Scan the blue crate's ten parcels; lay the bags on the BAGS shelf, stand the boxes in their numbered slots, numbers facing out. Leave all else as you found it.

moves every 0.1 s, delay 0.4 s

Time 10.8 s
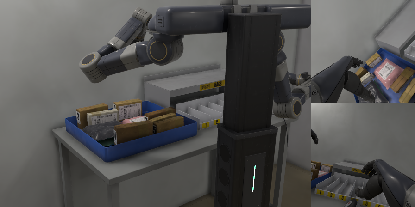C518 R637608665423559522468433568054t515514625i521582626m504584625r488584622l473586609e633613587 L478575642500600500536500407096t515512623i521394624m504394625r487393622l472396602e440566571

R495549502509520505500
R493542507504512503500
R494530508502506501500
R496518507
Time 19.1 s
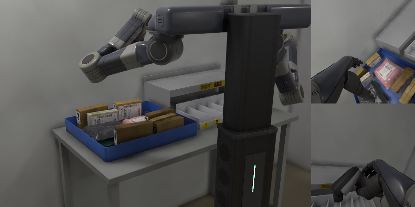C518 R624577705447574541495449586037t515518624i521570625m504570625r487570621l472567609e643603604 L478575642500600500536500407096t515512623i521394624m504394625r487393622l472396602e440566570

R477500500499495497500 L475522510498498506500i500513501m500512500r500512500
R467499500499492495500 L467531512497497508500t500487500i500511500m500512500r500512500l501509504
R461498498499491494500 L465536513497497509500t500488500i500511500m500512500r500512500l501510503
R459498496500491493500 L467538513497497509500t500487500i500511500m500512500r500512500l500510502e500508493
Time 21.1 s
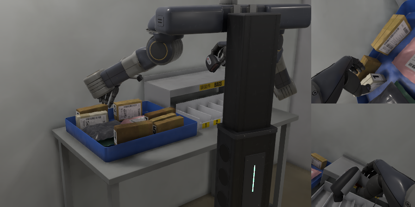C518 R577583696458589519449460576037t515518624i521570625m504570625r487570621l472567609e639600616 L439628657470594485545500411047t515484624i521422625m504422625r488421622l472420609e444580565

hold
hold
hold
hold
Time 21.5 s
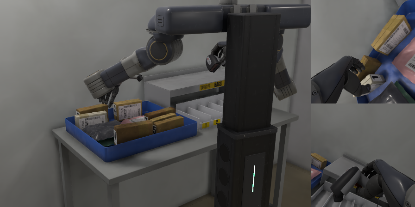C518 R577583696458589519449460576037t515518624i521570625m504570625r487570621l472567609e639600616 L439629657470594485545500411047t515484624i521422625m504422625r488421622l472420609e444580565

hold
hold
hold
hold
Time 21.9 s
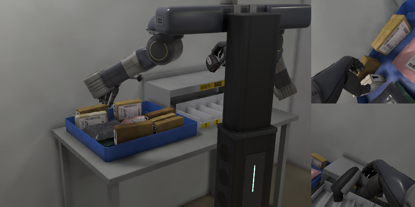C518 R577583696458589519449460576037t515518624i521570625m504570625r487570621l472567609e639600616 L439629657470594485545500411047t515484624i521422625m504422625r488421622l472420609e444580565

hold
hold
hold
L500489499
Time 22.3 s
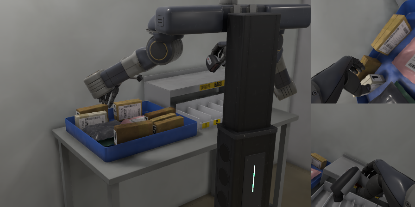C518 R577583696458589519449460576037t515518624i521570625m504570625r487570621l472567609e639600616 L439629657470594485545500411047t515484624i521422625m504422625r488421622l472420609e444580565

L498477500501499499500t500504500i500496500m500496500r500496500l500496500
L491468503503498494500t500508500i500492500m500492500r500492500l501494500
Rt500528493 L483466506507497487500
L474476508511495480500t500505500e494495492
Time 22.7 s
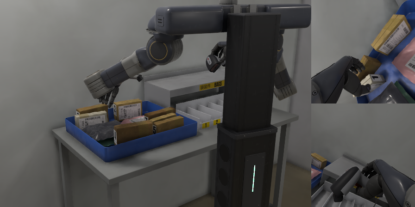C518 R577583696458589519449460576037t515518624i521570625m504570625r487570621l472567609e639600616 L439629657470594485545500411047t515484624i521422625m504422625r488421622l472420609e444580565

L468491510514494476500l500499500e498502491
L466511512516493474500l500499500e504512493
L467527512516493475500l499498500
L474530508513494481500
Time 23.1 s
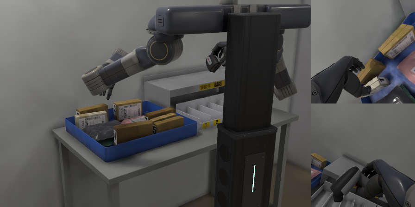C518 R577583696458589519449460576037t515518624i521570625m504570625r487570621l472567609e639600616 L436618659476596488547500412058t515489624i521417625m504416625r488416622l473415609e442577564

L483523505509496488500
L493513502505498494500
hold
hold
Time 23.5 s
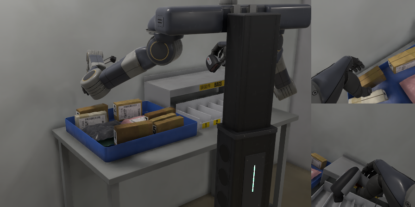C518 R577583696458589519449460576037t515518624i521570625m504570625r487570621l472567609e639600616 L424618665513599508555500416063t515492624i521414625m504414625r488413622l473413609e443581561

hold
hold
hold
hold
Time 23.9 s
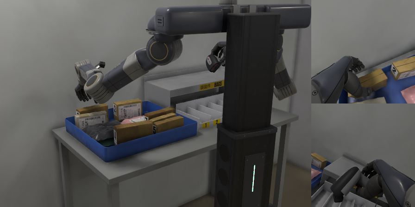C518 R577583696458589519449460576037t515518624i521570625m504570625r487570621l472567609e639600616 L418626668528594520559500419063t515492624i521414625m504414625r488413622l472411609e446584562

L501500500
hold
L501499499
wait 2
L501505498
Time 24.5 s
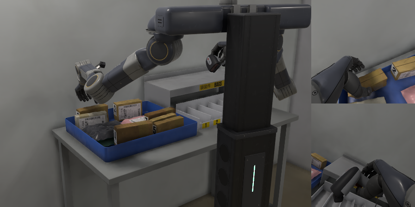C518 R577583696458589519449460576037t515518624i521570625m504570625r487570621l472567609e639600616 L418627668528594520559500419063t515492624i521414625m504414625r488413622l472411609e446584562

L501511498
L501517498
L501520498501499500500
L501522498
L501520499500500500500
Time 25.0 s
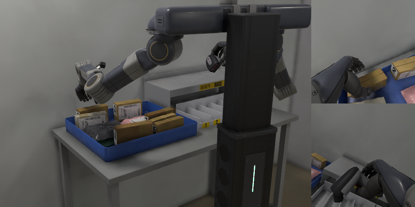C518 R577583696458589519449460576037t515518624i521570625m504570625r487570621l472567609e639600616 L418627668528594520559500419063t515492624i521414625m504414625r488413622l472411609e446585562

L501514499
L501509499
L500504499
hold
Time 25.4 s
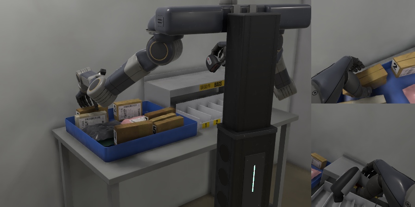C518 R577583696458589519449460576037t515518624i521570625m504570625r487570621l472567609e639600616 L418636667528594521560500420063t515492624i521414625m504414625r488413622l472411609e448588562

hold
Lt500495500i500504500m500504500r500504500l500505500
Lt500494500i500505500m500505500r500505500
Rt502528492m500491497 Lt500494500i500505500m500505500r500505500l500505500
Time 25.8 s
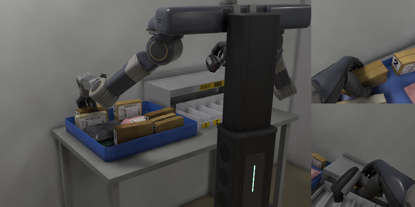C518 R577583696458589519449460576037t515518624i521570625m504570625r487570621l472567609e639600616 L418641667528594520559500420063t515492624i521414625m504414625r488413622l472411609e450589563

Lt500495500i500505500m500505500r500505500l500505500
Lt500496500i500505500m500505500r500505500l500505500
Lt500496500i500505500m500505500r500505500l500505500
Lt500496500i501500500m500505500r500505500l500505500
Lt500501500i500501500m499500500r500506500l500504500
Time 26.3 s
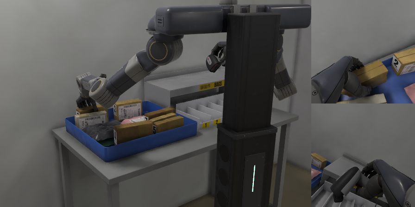C518 R577583696458589519449460576037t515518624i521570625m504570625r487570621l472567609e639600616 L418641667528594520559500420054t515487624i521419625m504418625r488418622l472417609e450589563

Lt500494499i500504499m500501499r500502500
Lt501486498i499508499m500502499
Lt501482497i500509499m500504499r500503499
hold
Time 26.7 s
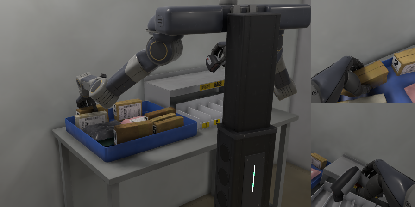C518 R577583696458589519449460576037t515518624i521570625m504570625r487570621l472567609e639600616 L418641667528594520559500420046t515484624i521423626m504423625r488423622l472423609e450589563

Lt500483497i500510498m500505499l500503500
hold
hold
R499498501 L501488499l501501500e495494499
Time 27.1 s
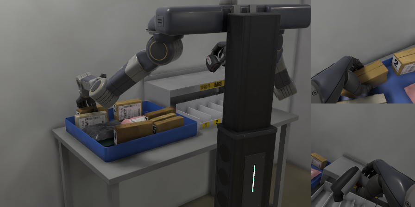C518 R577583696458589519449460576037t515518624i521570625m504570625r487570621l472567609e639600616 L418641667528594520559500420043t516482624i521424625m504424625r487425622l472425609e450589563

R498497503 L501475499
R496496505501501502500 L500458499
R494494507503502503500 L501447498
R492493510503502504500 L502442499e486479500
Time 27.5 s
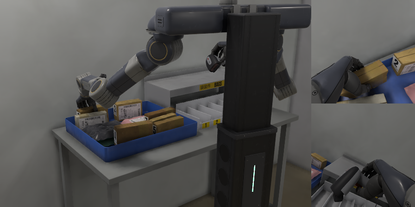C518 R577583696458589519449460576037t515518624i521570625m504570625r487570621l472567609e639600616 L418641667528594520559500420043t516483624i521425625m504425625r487426621l472427609e450589563

R490492513503502504500 L506445499e487478501
R488491515504502505500 L515454499500501500500e492484501
R487491516504502505500 L524463500501502501500e496491500
R487491516504502505500 L537475500502503501500e499499499
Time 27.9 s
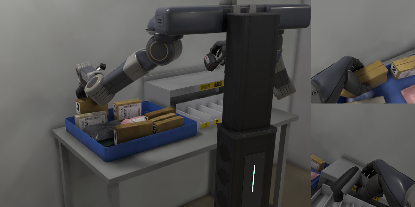C518 R575581699456588521451458576037t515518624i521570625m504570625r487570621l472567609e638599617 L418625667528594520560500420043t516483624i521425625m504425625r487426621l472427609e446585561

R487491516504503505500 L547484500502505501500e502505498
R487491516504503505500 L554491500502505501500e504508500
R487490516505502505500 L557493501503505501500e506509502
R487490516505502506500 L558495500503505501500e507510505
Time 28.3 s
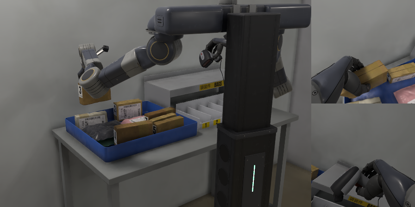C518 R569578706451583526456451575037t515518624i521570625m504570625r487570621l472567609e635598621 L424605667527594521559501419043t516483624i521425625m504425625r487426621l472427609e442578560

R487491516504503506500t500528493i500484495 L558496500503505502500e507508508
R487491516504503505500 L558497500502505502500e508507511
R487491515504503505500 L558496500502506501500e509505515
R487491515504502505500 L558497501503506501500e510505516
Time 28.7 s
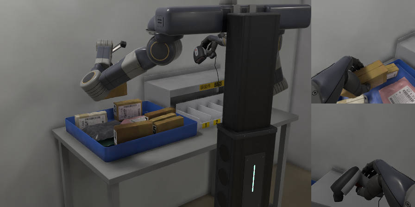C518 R563574714446578533463443573037t515518624i521570625m504570625r487570621l472567609e632597625 L447601668527594522553505415043t516483624i521425625m504425625r487426621l472427609e443581560

R486490516504502505500 L558497500503505501500e511504519
R487490516504503505500 L558498500503505501500t499482497i500509499l499500500e513504521
R487492516504503506500 L558499500503505501500e514503523
R487491515504502505500 L557498500503505501500e516502525
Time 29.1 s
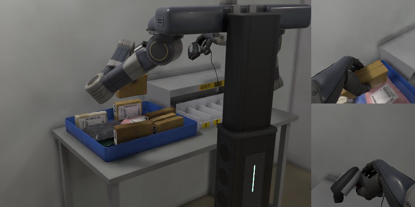C518 R556570722442571540471436571037t514518624i521569625m504570625r487570621l472567609e627596629 L472600669526594524546510412043t516483624i521425625m504425625r487426621l472427609e447585564

R488491513504502504500 L557498500503505501500e518501526
R490493511503502504500t502529493 L557499500503505501500e520500527
R492495508503502503500 L555499499503505501500e521498527
R495495505502501502500 L543499499502504501500
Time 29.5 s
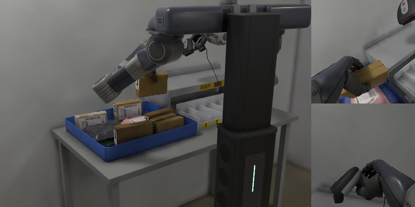C518 R550567730438564546478430568037t514517624i521569625m504570625r487570621l472567609e623594632 L498599670526593526539515409043t515483624i521425625m504425625r487426621l472426609e452587572

R497496502501501502500 L528499499502503500500
R498497500 L513498499
hold
L499498499l501501500
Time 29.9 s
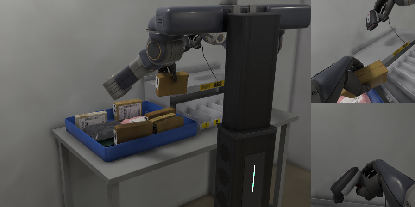C518 R545564736436558550484426565037t514517624i521569625m504570625r487570621l472567609e618592635 L523599670527592528532519407043t515483624i521425625m504425625r487426621l471426609e461587584

hold
hold
hold
R500499497 L499499497
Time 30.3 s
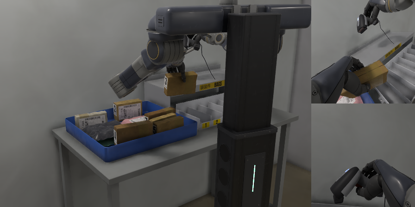C518 R544563738435556551486425565037t514517624i522569625m504570625r487570621l472567609e617592636 L531599671527592529529521407043t515483624i521425625m504425625r487426621l471426609e464587587

Rt503529493i499485496
hold
hold
R500498498
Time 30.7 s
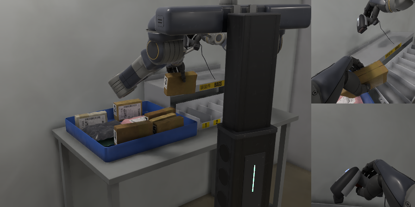C518 R544563738435556551486425565037t514517624i522569625m504570625r487570621l472567609e617592636 L531599671527592529529521407043t515483624i521425625m504425625r487426621l472426609e465587587

B500499501
B499494505
B499485511
L501498499 B498476518
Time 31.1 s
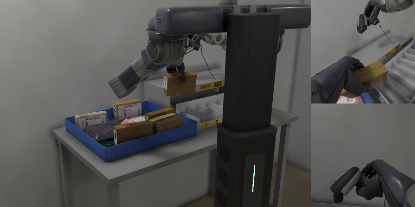C518 R544563737435556551486425565037t515517624i521570625m504570625r487570621l472567609e617592636 L530599670527592529529521407043t515483624i521425625m504425625r487426621l472426609e464587587

L503498500500500501500 B498468524
B497461529
B497454534
B497449539
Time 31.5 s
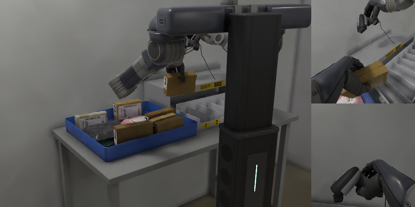C518 R543563737434556550485425564037t515517624i521570625m504570625r487570621l472567609e619592638 L530599670527592529531521407043t515483624i521425625m504425625r487426621l472426609e466587586

B497445542
B497441545
L501499499 B497438547
B497437548
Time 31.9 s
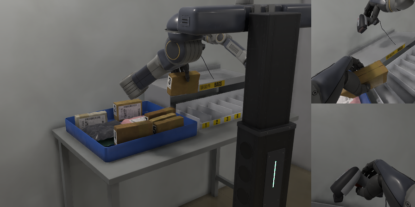C518 R543563740430556544479425563037t515517624i521570625m504570625r487570621l472567609e626592647 L535599673524592531538521410043t515483624i521425625m504425625r487426621l472426609e479587583

B497437548
B497438547
B497440545
B497443543
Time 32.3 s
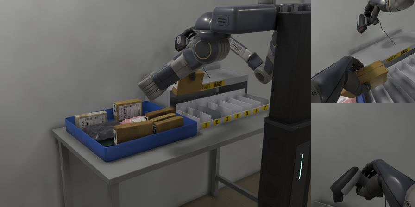C518 R540563744425556534471425559037t515517624i521570625m504570625r487570621l472567609e635592664 L542599676519592535551521416043t515483624i521425625m504425625r487426621l472426609e498587580

B497448539
B497454535
B498461530
B498468525
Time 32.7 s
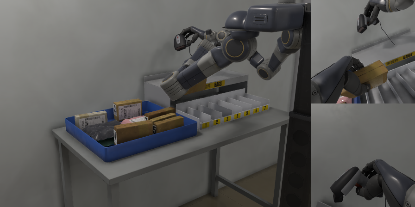C518 R537563749421556523463425555037t515517624i521570625m504570625r487570621l472567609e643592682 L549599682514592537562521424043t515483624i521425625m504425625r487426621l472426609e519587580

B498475519
Lt501482497r501502500l499501500 B498484512
B499492506
hold
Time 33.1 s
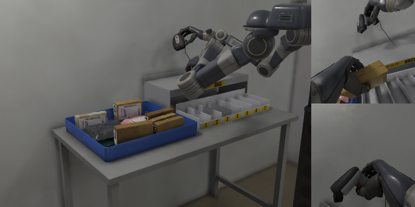C518 R534563752418556514457425550037t515517624i521570625m504570625r487570621l472567609e646592697 L554599687510592538570521432043t515483624i521425625m504425625r487426621l472426609e535587581

hold
hold
hold
hold
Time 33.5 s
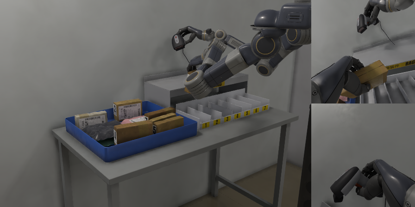C518 R533563753418556511455425549037t515517624i521570625m504570625r487570621l472567609e648592703 L555599688508592538573521435043t515483624i521425625m504425625r488425622l471426609e541587582

hold
R503493496 L504500500500494499500
R505487493 L509501502500487498500
R509478491 L515504506499480497500i499509498l501502500
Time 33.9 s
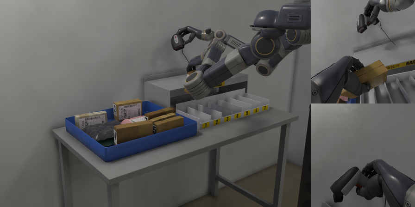C518 R533563752418556511455425548037t515517624i521570625m504570625r487570621l472567609e648592703 L555599688509592539573521435042t516482624i521425625m504425625r488425622l471426609e541587583

R513471490 L519505509498474497500
R515466489 L522506510498470497500e525493549
R516463487 L522507510499469496500e529491548
R515462486 L521509510499469496500e534492545
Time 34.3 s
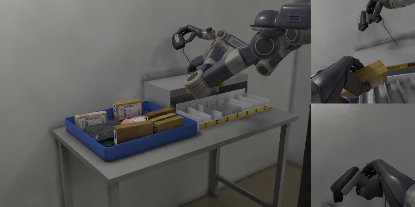C518 R534561751418556511455425548037t515517624i521570625m504570625r487570621l472567609e648592703 L556600689506592539579519442042t516482624i521425625m504425625r488425622l471426609e543588587

R515463485 L521511510500470496500e538493541
R515462485 L521512510501470496500e541492536
R515462486 L521514510501470495500e542490532
R514464487 L519517509501471496500t499482497m501504500r500502500e542488528
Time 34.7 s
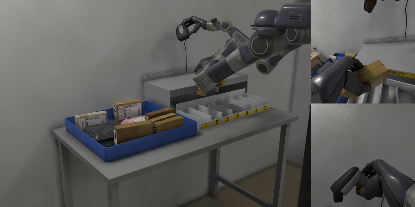C518 R539549748418556511455425549037t515517624i521570625m504570625r487570621l472567609e648589705 L564603693497593537596514474042t516482624i520425625m504425625r488426622l472427609e554586607

R513469488 L516520507501473496500
R509476490 L512527505501481497500
R505484493 L509535503501489499500
R502492495 L504541500
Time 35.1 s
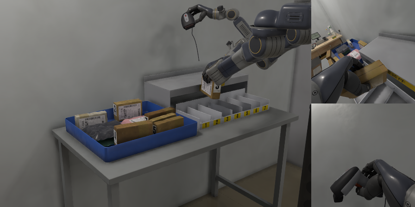C518 R546531742418556511455425548037t515517624i521570625m504570625r487570621l472567609e647583709 L573610699485593533596506526042t516482624i520425625m504425625r488426622l472427609e571583623

L501542499501499500500
L500536498
L501527498
L501516498
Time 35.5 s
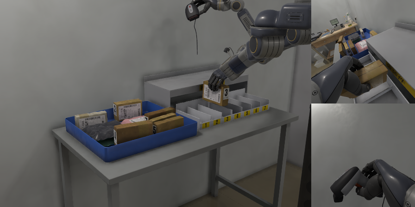C518 R551521739418556511455425549037t515517624i521570625m504570625r487570621l472567609e647577712 L579620702480594528585502552042t515482625i520425625m504425625r488426622l472427609e586580629

L500507498
hold
hold
hold
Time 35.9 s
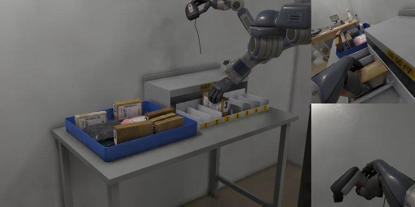C518 R551521739418556511455425549037t515517624i521570625m504570625r487570621l472567609e647577712 L579639702479594529584502554043t515482625i520425625m504425625r488426622l472427609e591583628

hold
L501499498
R500498497m500492498r501497500
hold
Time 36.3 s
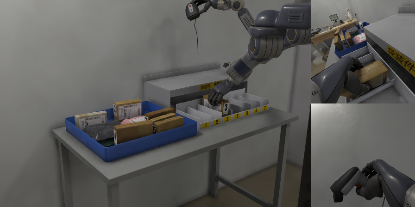C518 R551521739418556511455425548037t515517624i521570625m504570625r487570621l472567609e647577712 L579641702479594529584502554042t515482625i520425625m504425625r488426622l472427609e592584628

hold
hold
hold
hold
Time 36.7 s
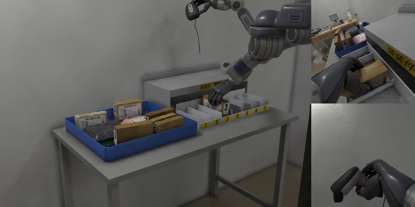C518 R551521739418556511455425549037t515517624i521570625m504570625r487570621l472567609e647577712 L579641702479594529584502554042t515482625i520425625m504425625r488426622l472427609e592584628

hold
hold
hold
hold
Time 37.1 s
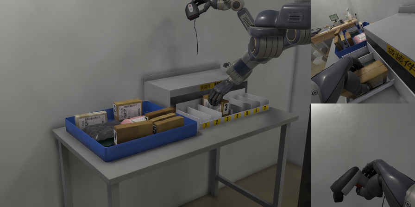C518 R550520738418556511455425548037t515518624i521570625m504570625r488570622l472567609e647577712 L579641702479594529584502554042t515482625i520425625m504425625r488426622l472427609e592584628

L500500498t499489498i501506499m500503499l500501500
Lt500498500i500501500m500501500r500501500l500501500
Lt500501500i500499500m500499500r500499500l500499500
R500499498 Lt500502500i499497500m500497500r500497500l500497500
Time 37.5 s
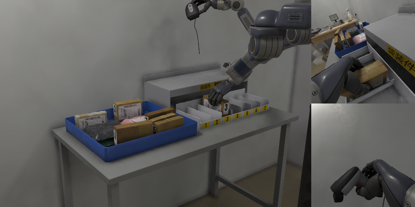C518 R550520738418556511455425548037t515518624i521570625m504570625r488570622l472567609e647577712 L579641702479594529584502554042t515482625i520425625m504425625r488426622l472427609e592584628

Lt499503500i500496500m500496500r500495500l500495500
Lt499506500i500494500m500494500r500492500l500491500
Lt499507500i500492500m500493500r500491500l501491500
Li500495500
